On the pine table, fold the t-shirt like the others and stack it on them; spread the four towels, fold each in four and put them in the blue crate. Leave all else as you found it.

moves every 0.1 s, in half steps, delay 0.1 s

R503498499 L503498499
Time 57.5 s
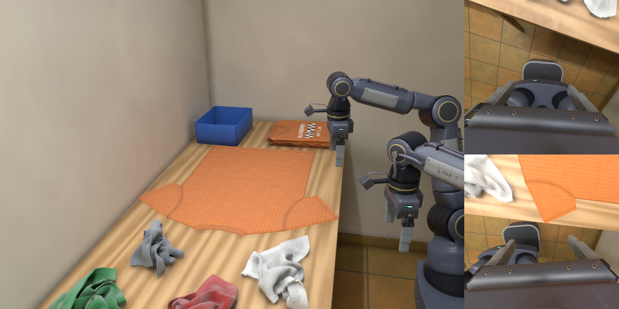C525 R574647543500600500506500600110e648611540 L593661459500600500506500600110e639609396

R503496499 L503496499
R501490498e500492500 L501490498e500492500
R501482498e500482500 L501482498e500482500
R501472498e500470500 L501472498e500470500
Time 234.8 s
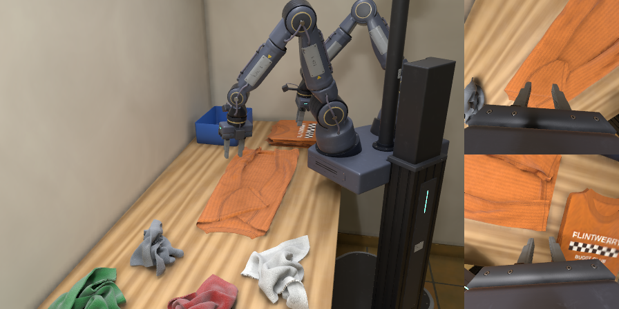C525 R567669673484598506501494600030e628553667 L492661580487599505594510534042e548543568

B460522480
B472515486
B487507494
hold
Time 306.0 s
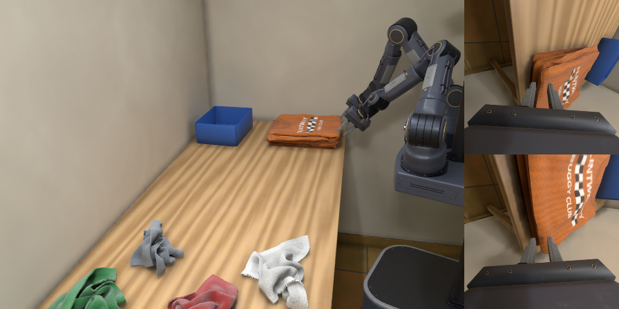C525 R629689742445575537426436521023e669575684 L616688697445575537427435521023e692591637

hold
hold
hold
L500498496
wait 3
R500490496498506499500 L499490497497506498500
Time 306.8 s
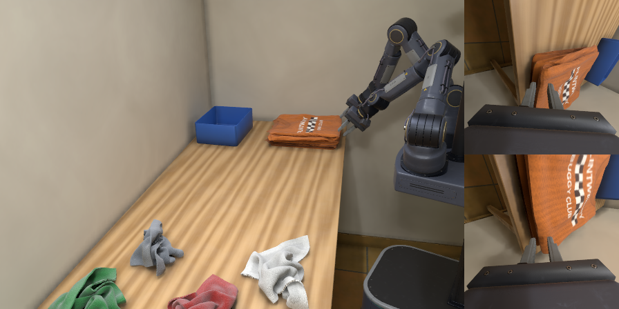C525 R629689742445575537426436521023e669575684 L616688697445575537427435521023e692591637

R502480494496512500503 L500482496494512498503
R499470490491520499500 L501474491491520499500
R500468488488526500505 L504468491488526500505
R499462487486530500500 L500462488487530499500
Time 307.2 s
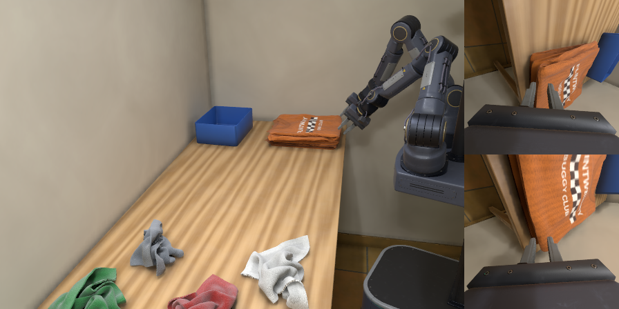C525 R629685741450577539429437532023e676570682 L616685696449577539429437532023e684583633

R501460487484532499506 L501460487484532499500
R501460484484532499500 L499462483484532499500
R502464482484534499500 L500464481484534499500
R500468481484534499500 L499468480484534499500
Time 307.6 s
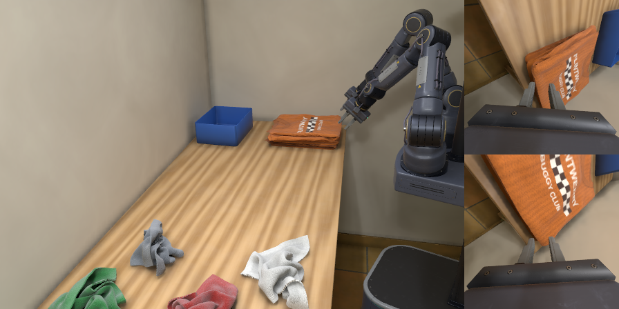C525 R629677738459582540438442554029e687565682 L616677694459582541438442553028e671572624

R500470481485534497500 L498470477484534499503
R501472479484534499503 L496472476484534499500
R501472477484534499500 L495474475485534497504
R502474475484534499500 L495474475485534497500
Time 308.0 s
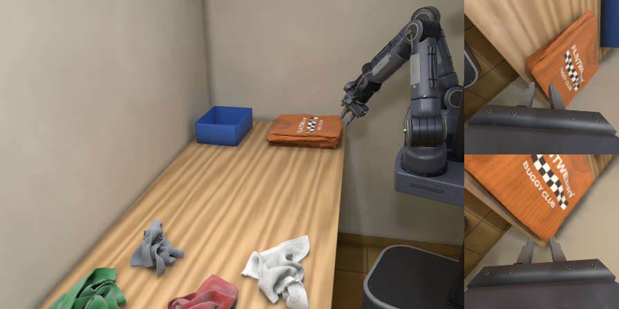C525 R629671735469587540454450573032e692563681 L616671689469586540454450573028e656565614

R502472475484534499500 L492472471482534498504
R503474473484534499500 L491474470484534499500
R503476473484534499500 L489474469484534499500
R503476473484534499503 L487476465484534499500
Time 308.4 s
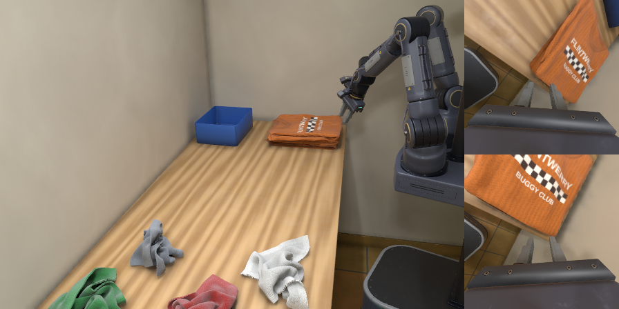C525 R629666730479591536473460587032e694562678 L614666684479591536473459587033e644562605

R504476472482534498500 L485476464484534499500
R505476470482534498500 L483478463484534499503
R503478469485534497504 L482478462482534498500
R504480467485534497500 L481480459482534498500
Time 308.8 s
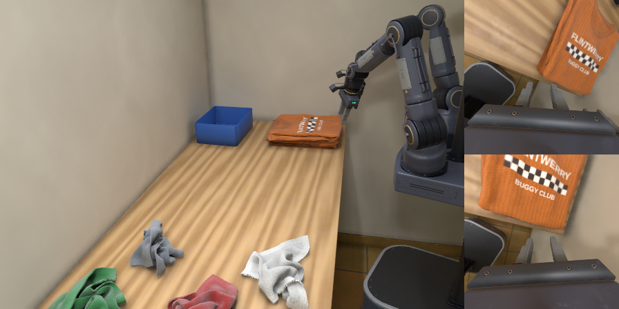C525 R630662724488595528495471596036e694561677 L610662677488595529495470595036e636562597

R504480467484534499500 L479480458484534499500
R504480467484534499500 L478482457484534499500
R506482466484534499500 L476482456484534499500
R504486464484534499500 L475486453484534499503
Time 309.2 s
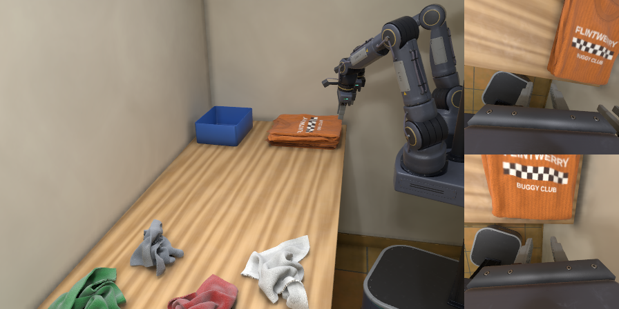C525 R631658717495598520519482596036e694561675 L606658668494598520519482596036e631562592

R505486463484534499503 L474486452484534499500
R506486461484534499500 L470486450484534499500
R504488460484532499500 L469488449484534499500
R504490464486528500500 L473492454484530499500
